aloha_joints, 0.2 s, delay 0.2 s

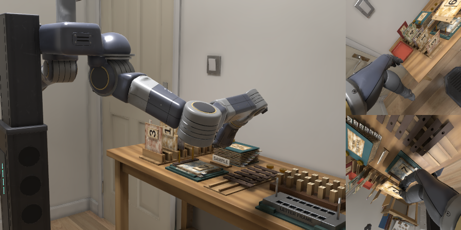R joints 66 72 -85 82 117 -84 98, 465 -192 146, -7 99 -11, 1 -11 -99, 0, tips 16 42 123, 25 54 125, 9 54 125, -9 35 66, -21 41 52. L joints 88 80 -45 130 99 -103 27, 307 275 259, -12 0 -99, -96 24 12, 96, tips 15 12 123, 21 -106 124, 4 -106 125, -13 -107 122, -28 -104 102. Torso joints 567. Base. Camera -396 -1170 443, 57 80 -18, 81 -58 2
[1.530, 1.390, -0.793, 2.277, 1.720, -1.793, 0.476, 1.00, 0.015, 0.012, 0.123, 0.021, -0.106, 0.124, 0.004, -0.106, 0.125, -0.013, -0.107, 0.122, -0.028, -0.104, 0.102, 1.155, 1.252, -1.479, 1.427, 2.047, -1.469, 1.717, 0.00, 0.016, 0.042, 0.123, 0.025, 0.054, 0.125, 0.009, 0.054, 0.125, -0.009, 0.035, 0.066, -0.021, 0.041, 0.052, 0.567, 0.000, 0.000, 0.000]

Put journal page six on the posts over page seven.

[1.531, 1.388, -0.794, 2.279, 1.718, -1.792, 0.475, 1.00, 0.015, 0.012, 0.123, 0.021, -0.106, 0.124, 0.004, -0.106, 0.125, -0.013, -0.107, 0.122, -0.028, -0.104, 0.102, 1.156, 1.225, -1.522, 1.407, 2.026, -1.437, 1.683, 0.00, 0.019, 0.065, 0.111, 0.020, 0.040, 0.118, 0.005, 0.039, 0.116, -0.009, 0.035, 0.066, -0.021, 0.041, 0.052, 0.567, 0.000, 0.000, 0.000]
